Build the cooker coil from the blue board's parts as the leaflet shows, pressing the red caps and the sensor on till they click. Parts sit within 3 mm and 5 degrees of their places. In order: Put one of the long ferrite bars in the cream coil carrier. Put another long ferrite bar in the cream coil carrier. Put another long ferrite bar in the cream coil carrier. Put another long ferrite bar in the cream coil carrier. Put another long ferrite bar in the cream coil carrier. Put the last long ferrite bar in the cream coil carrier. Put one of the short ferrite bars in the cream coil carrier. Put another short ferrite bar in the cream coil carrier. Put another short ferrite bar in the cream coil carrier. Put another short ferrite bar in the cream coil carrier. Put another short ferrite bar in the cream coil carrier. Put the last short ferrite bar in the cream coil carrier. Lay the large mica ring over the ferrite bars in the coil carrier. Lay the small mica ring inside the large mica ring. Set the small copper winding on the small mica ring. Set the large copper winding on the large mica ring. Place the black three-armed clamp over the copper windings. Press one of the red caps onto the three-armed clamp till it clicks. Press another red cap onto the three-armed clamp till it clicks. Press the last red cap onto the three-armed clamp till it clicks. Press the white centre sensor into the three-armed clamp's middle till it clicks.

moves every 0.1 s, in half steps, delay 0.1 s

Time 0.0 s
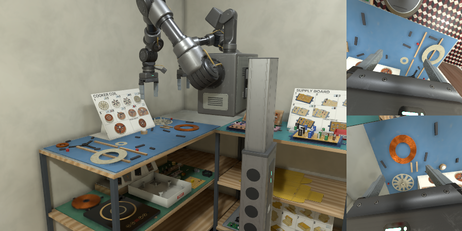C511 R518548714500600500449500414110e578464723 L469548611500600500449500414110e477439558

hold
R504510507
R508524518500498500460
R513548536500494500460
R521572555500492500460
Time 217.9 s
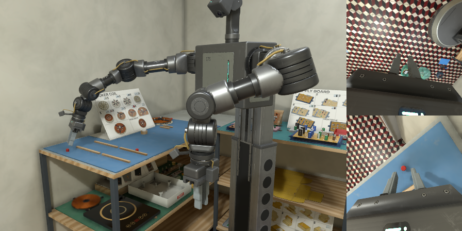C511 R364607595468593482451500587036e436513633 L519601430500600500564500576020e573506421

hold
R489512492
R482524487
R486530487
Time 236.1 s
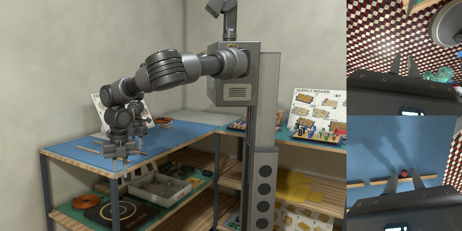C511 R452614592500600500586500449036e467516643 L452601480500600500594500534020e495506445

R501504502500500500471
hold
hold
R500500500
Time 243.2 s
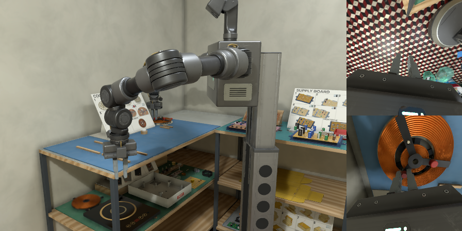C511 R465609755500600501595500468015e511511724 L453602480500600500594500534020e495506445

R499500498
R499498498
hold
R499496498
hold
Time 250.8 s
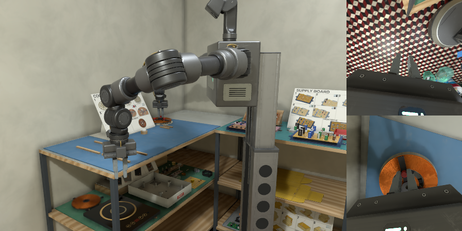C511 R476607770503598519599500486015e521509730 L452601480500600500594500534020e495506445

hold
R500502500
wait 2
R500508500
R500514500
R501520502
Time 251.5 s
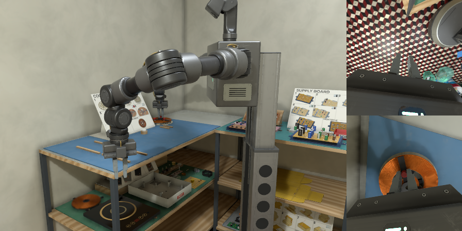C511 R476608769503598519599500485015e521509730 L452601480500600500594500534020e495506445

R501524502
hold
R501522502
hold
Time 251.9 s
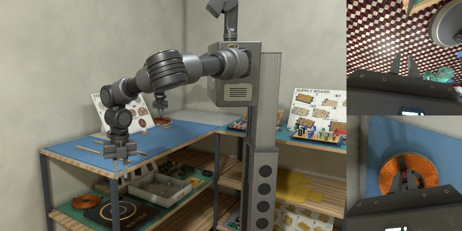C511 R476608769502598519599500486015e520510729 L453602480500600500594500534020e495506445

hold
R501510502
R501502502
R501500502
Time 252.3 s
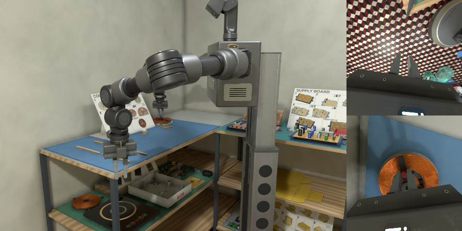C511 R476608769503598519599500486015e520509730 L452602480500600500594500534020e495506445

R501498502
hold
hold
hold
R501496502500500500511
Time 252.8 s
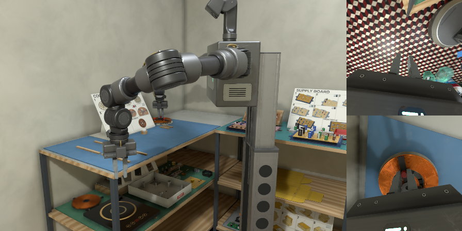C511 R476608769503598518599500486015e521509730 L452601480500600500594500534020e495506445

hold
hold
hold
R499498498
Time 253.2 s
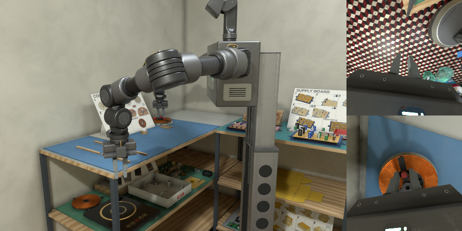C511 R477608770503598518599500486026e521509730 L452601480500600500594500534020e495506445

R501486493500502500500
R500470479500508500522
R500462443497520502500
R499464404494532501500
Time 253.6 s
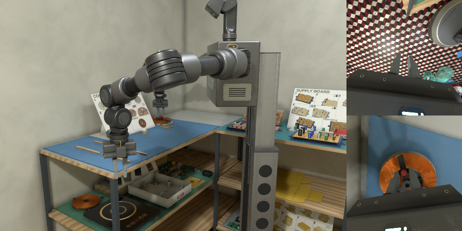C511 R477605768503598518599500483030e522507731 L452601480500600500594500534020e495506445

R500468381490536503500
R497474371489536504500e517486509
R499482368487534505500e511488508
R496490365485530506500
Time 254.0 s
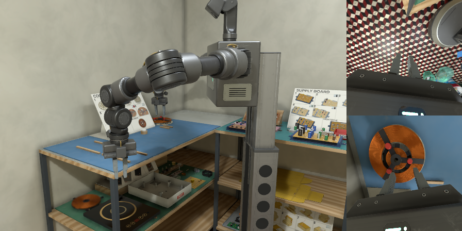C511 R476598742504599511591501458048e528503733 L452601480500600500594500534020e495506445

R483496367485530506500
R466500370487532505500
R445504377490536506500
R433508384493538504500
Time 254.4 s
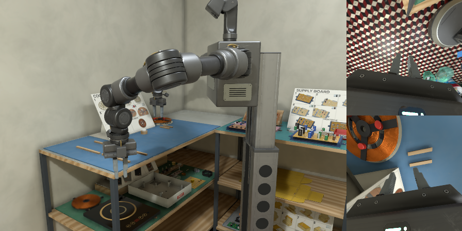C511 R471597716501600502579501439048e522504730 L453601480500600500594500534020e495506445

R432512387497538502500e409506452
R438514385498536501500e407506444
R449514389500534500500
R460514399499530498500
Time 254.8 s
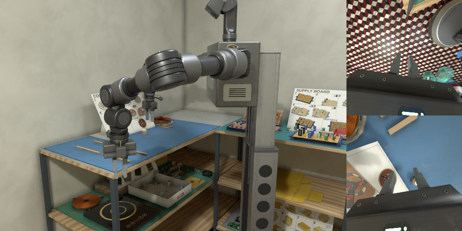C511 R459599695499600500563501422048e508505723 L452601480500600500594500534020e495506445

R472520424499522498500
R483524457500514500500
R493520483
R498514497
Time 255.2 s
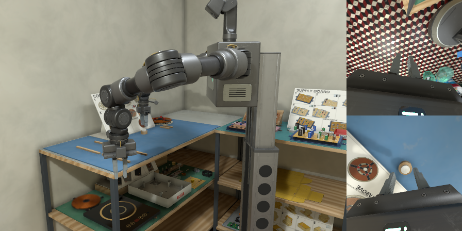C511 R453603679500600501549500413048e496509712 L452602480500600500594500534020e495506445

R502508499
R502504499
hold
hold
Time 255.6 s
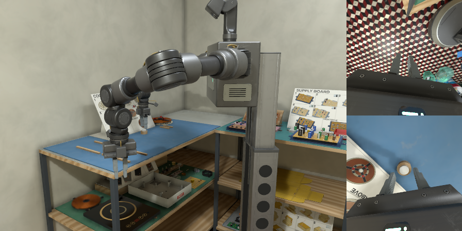C511 R453605679500600500549500413048e496510712 L452601480500600500594500534020e495506445

hold
R501508502
R503516501
R502518499
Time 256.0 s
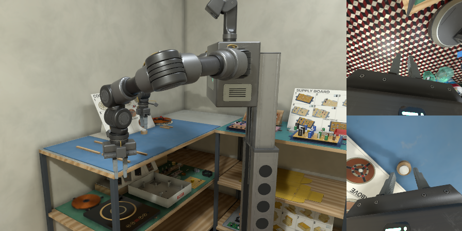C511 R453606679500600500549500413048e496511712 L452601480500600500594500534020e495506445

R500516500
R500514500
R500514500
R500510500
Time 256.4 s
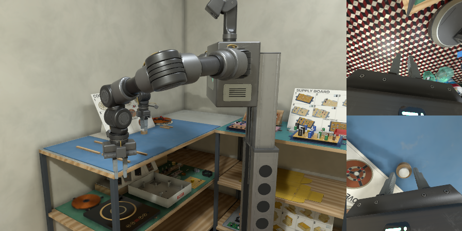C511 R453609679500600500549500413048e495513712 L452601480500600500594500534020e495506445

R501506502500500500470
hold
hold
hold
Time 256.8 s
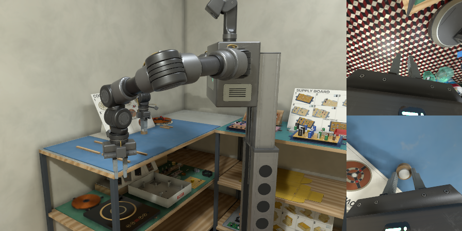C511 R453610679500600500549500413027e495513712 L452601480500600500594500534020e495506445

R502496499
R500478500
R502460508500504500500
R516456546499520503500e539470538
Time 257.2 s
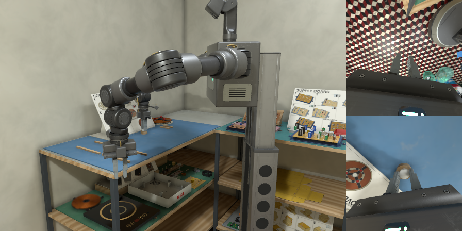C511 R453609679500600500549500413027e496512712 L452601480500600500594500534020e495506445

R533464587497536504500e567474559
R545470617497544504500
R548474627498544501500
R548478627501544497500
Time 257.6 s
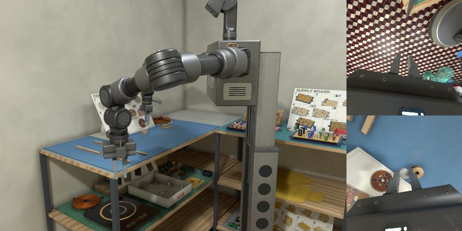C511 R458601694498600499529500404027e507507722 L452602480500600500594500534020e495506445

R546482623501544497500
R544486624503544496500
R542490628501546497500
R534494630501548497500
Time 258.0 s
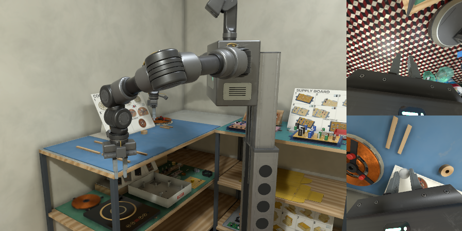C511 R468597720499600500498500400027e523505731 L452602480500600500594500534020e495506445

R527496631501550497500
R518496627502548499500
R511498615503544501500e488496495
R506506581503532501500
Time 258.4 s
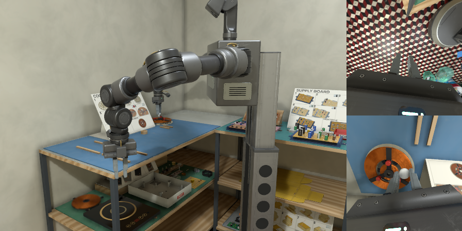C511 R474596747501600499464499407027e528506733 L452601480500600500594500534020e495506445

R502514549503520501500
R499516523501510502500
R499514507
R498510501
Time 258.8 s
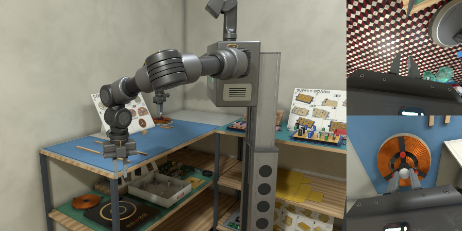C511 R475598759500600500449500414027e525507732 L452601480500600500594500534020e495506445

hold
hold
R502500499
hold
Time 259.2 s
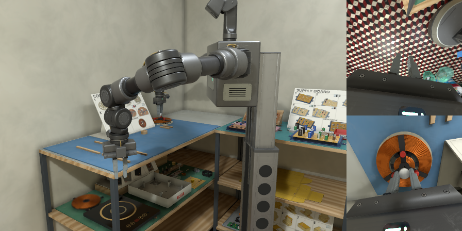C511 R475600759500600500449500414027e525507732 L452601480500600500594500534020e495506445

hold
R500500500
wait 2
R499510498
R499518498
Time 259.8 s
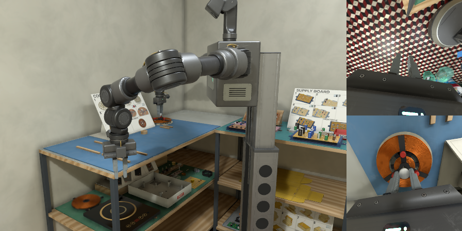C511 R475600759500600500449500414027e524508731 L452601480500600500594500534020e495506445

R499516498
R497512499
R499510498
R500512500
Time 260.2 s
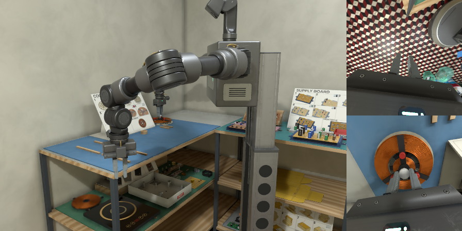C511 R475603759500600500449500414027e523509731 L452601480500600500594500534020e495506445

R500514500
R500514500
R500510500
R500506500
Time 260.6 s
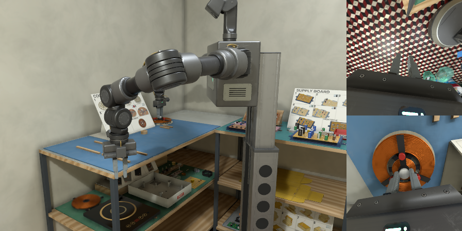C511 R475606759500600500449500414027e523511730 L452601480500600500594500534020e495506445

R500504500
hold
hold
R500502500500500500510
hold
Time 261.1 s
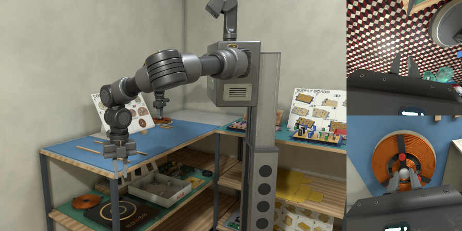C511 R475607759500600500449500414027e523511730 L452601480500600500594500534020e495506445

hold
hold
hold
hold
R500492500
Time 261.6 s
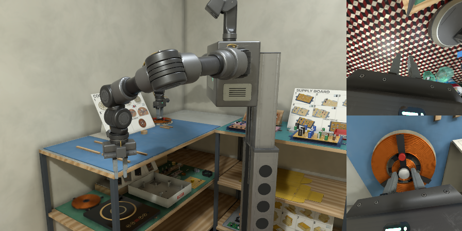C511 R475607759500600500449500414037e523511730 L452601480500600500594500534020e495506445

R500478500
R500474500
R500482500
hold
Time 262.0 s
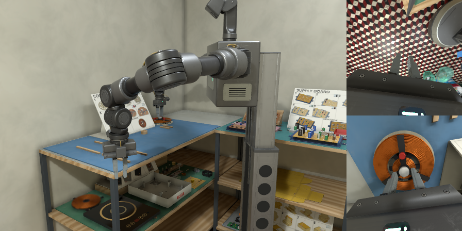C511 R475603759500600500449500414037e524509731 L452601480500600500594500534020e495506445

hold
R500500500500500500463
hold
hold
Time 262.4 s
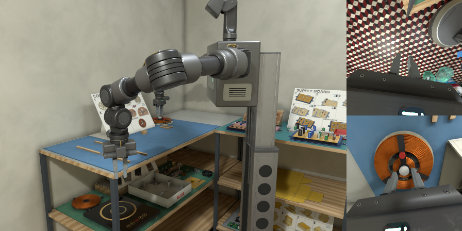C511 R475603759500600500449500414035e524509731 L452601480500600500594500534020e495506445

hold
hold
hold
hold
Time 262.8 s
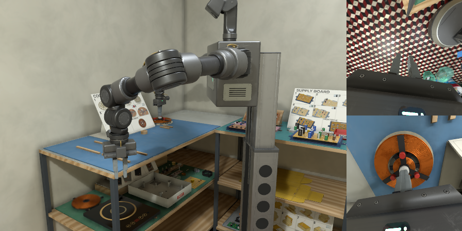C511 R475603759500600500449500414000e524509731 L452601480500600500594500534020e495506445

R500508500
R500518500
R500524500
R500524500
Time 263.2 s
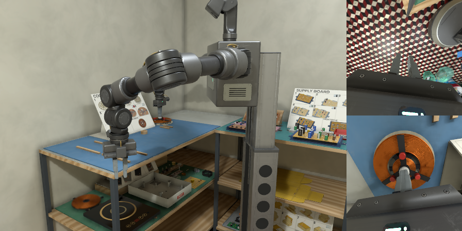C511 R475605759500600500448500414000e523510731 L452601480500600500594500534020e495506445

R499530498
R500534500
R500536500
R500534500
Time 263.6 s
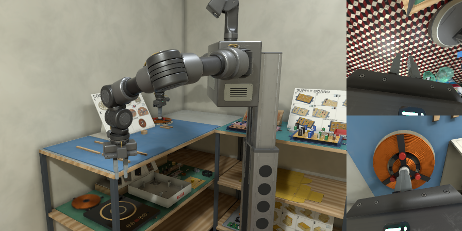C511 R475605759499600501448500414000e523511730 L453602479500600500594500534020e495506445

R500524500
R500512500
R500504500
R500498500
R499496498
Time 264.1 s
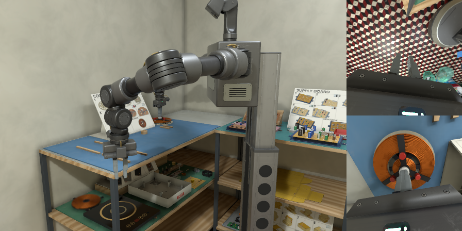C511 R475605759500600500449500414000e523510731 L452602480500600500594500534020e495506445

hold
hold
hold
hold
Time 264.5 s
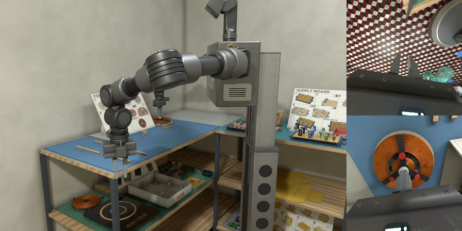C511 R475604759500600500449500414000e523510731 L452601480500600500594500534020e495506445

hold
R500482496
R497462483500500500540
R492442456
R488432429
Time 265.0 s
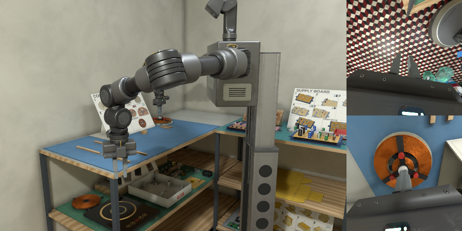C511 R474599756500600500449500414006e526507732 L452601480500600500594500534020e495506445

R484426410e516464507 Le499500498
R480426403e503454501 Le499500498
R480426399e493446495
R482428402e486444492
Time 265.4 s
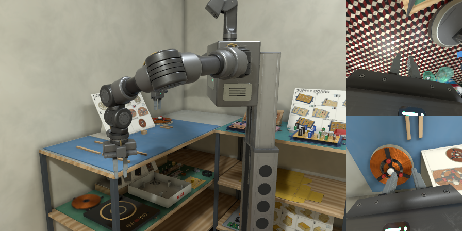C511 R471586741499600500449500414040e529501733 L452601480500600500594500534020e495506445

R483432409499500498500e479440487
R486442421e479454487
R491458443e482466487
R495472462e488474491
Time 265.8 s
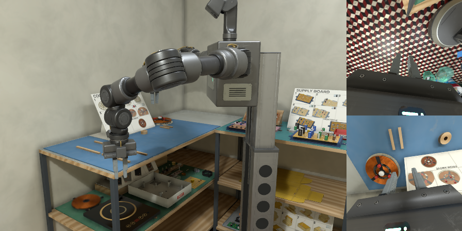C511 R467571721500600501449500414040e525489731 L452601480500600500594500534020e495506445

R496488481e492482493
R499496494
hold
hold
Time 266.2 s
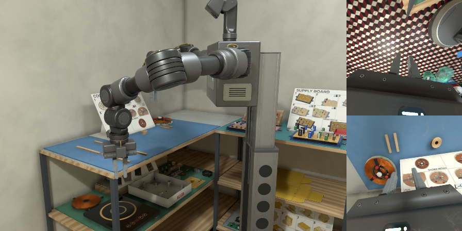C511 R467569717500600500449500414040e524486730 L452601480500600500594500534020e495506445

hold
hold
hold
hold
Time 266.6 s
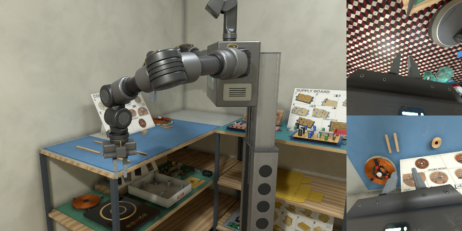C511 R467569717500600500449500414040e524486730 L452601480500600500594500534020e495506445

hold
hold
hold
hold
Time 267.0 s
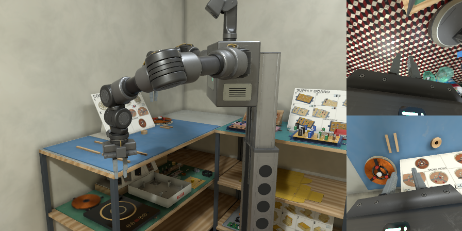C511 R467569717500600500449500414040e524486730 L452601480500600500594500534020e495506445

done
